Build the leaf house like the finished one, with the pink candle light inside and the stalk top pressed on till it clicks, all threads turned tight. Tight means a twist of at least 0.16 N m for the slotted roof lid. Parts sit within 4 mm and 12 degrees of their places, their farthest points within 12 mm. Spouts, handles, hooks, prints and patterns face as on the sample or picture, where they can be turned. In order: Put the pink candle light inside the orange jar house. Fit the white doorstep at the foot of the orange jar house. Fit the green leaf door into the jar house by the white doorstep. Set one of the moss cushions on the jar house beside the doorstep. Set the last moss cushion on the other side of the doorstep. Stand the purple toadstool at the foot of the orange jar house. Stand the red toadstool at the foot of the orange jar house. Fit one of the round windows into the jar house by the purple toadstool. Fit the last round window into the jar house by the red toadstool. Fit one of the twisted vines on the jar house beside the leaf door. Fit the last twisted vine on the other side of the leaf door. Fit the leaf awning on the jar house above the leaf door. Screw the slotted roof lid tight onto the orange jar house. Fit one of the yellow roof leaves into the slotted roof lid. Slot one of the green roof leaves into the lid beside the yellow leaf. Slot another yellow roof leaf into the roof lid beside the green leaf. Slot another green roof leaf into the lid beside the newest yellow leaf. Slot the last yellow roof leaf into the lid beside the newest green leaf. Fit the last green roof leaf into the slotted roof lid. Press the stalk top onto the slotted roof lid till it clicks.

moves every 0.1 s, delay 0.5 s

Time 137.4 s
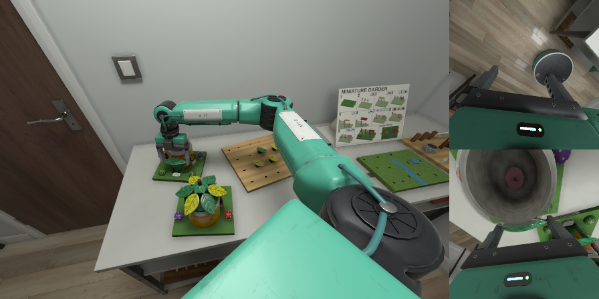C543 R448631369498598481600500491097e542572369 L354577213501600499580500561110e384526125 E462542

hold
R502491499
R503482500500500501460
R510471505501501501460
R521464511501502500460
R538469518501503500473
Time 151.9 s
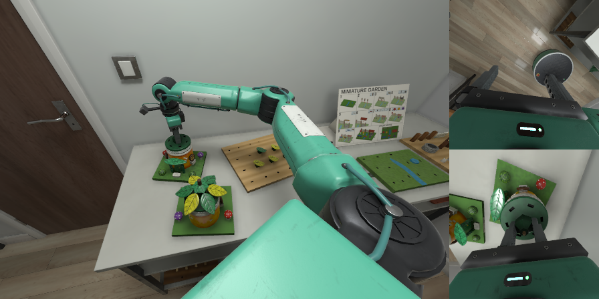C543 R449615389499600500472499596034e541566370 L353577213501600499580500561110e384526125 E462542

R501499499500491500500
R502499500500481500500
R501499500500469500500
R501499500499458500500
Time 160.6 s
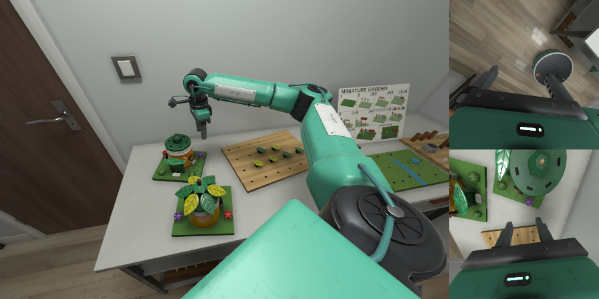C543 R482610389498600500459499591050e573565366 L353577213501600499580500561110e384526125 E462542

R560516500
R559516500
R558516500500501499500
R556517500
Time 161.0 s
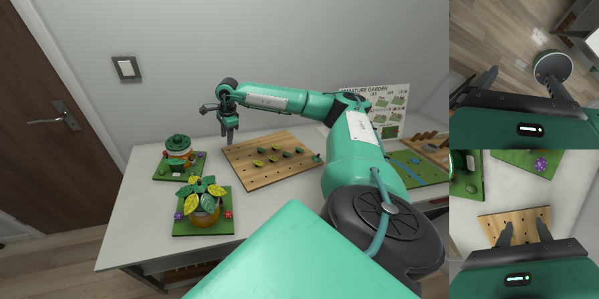C543 R509618389499600500460500592050e597567356 L353577213501600499580500561110e384526125 E462542

R552517499
R547517499
R539516500
R529515500500501500500
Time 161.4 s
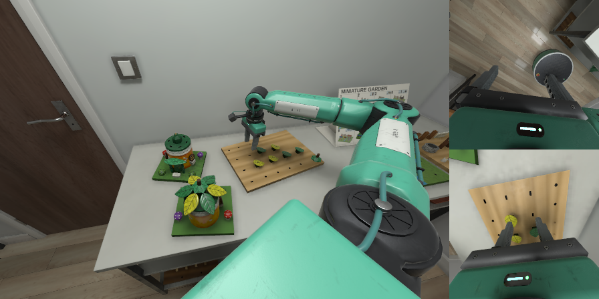C543 R535626389499600500462499592050e615565341 L353577213501600499580500561110e383526125 E462542

R516513500
R506510499
R501505499
hold
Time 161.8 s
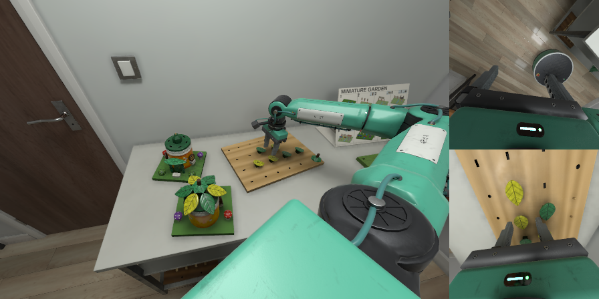C543 R553633389499600500462499592050e624563332 L353577213501600499580500561110e383526125 E462542

hold
hold
hold
hold
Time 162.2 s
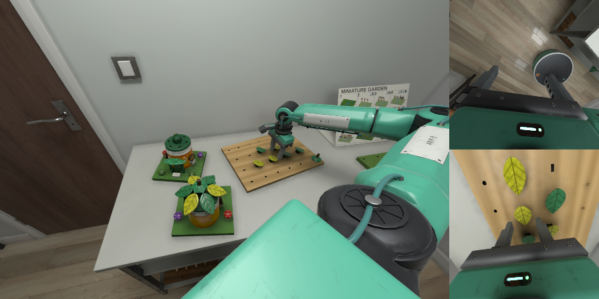C543 R559638389499600500463500593050e627561328 L353577213501600499580500561110e383526125 E462542

R499499499
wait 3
R500504499
R500509498
R500513499
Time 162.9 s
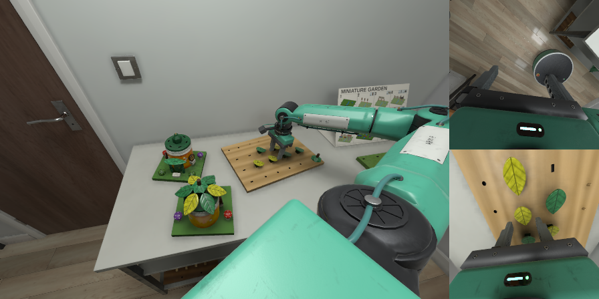C543 R559638389499600500463500593050e627562328 L353577213501600499580500561110e383526125 E462542

R501515499
R501513499
R500508499
hold
hold
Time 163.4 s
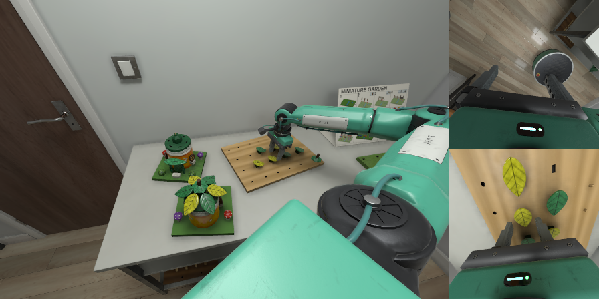C543 R559641389499600500463500593050e626562329 L353577213501600499580500561110e383526125 E462542

R501499499501499500479
hold
R500499499500500500500
hold
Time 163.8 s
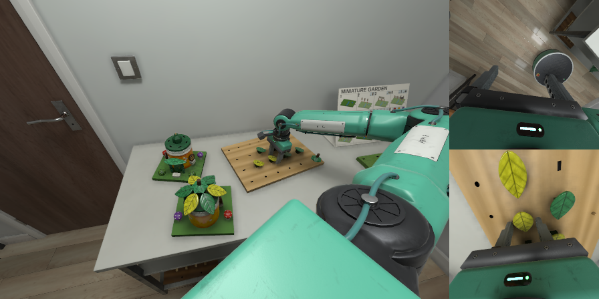C543 R559646389499600500463500593050e626562330 L353577213501600499580500561110e383526125 E462542

hold
hold
R501493499
R500486499
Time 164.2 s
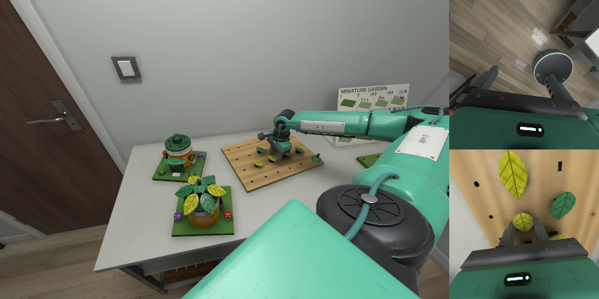C543 R559646389499600501462499592040e626562329 L353577213501600499580500561110e383526125 E462542

R496476500500497500500
R489468499500493500500
R475462499500485500500
R461461500500476500500
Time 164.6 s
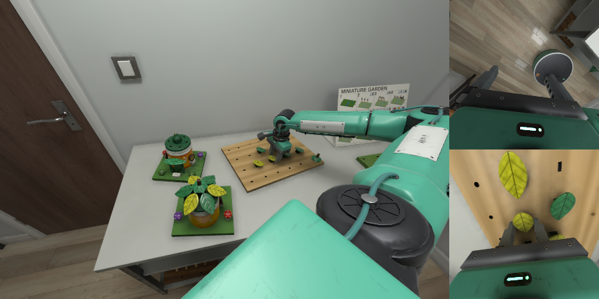C543 R559646389499600501462499593040e626562330 L353577213501600499580500561110e383526125 E462542

R450465500500470500500
R445471500500467500500e468506535
R443476499500465500500e463503536
R443479499500465500500e460501535
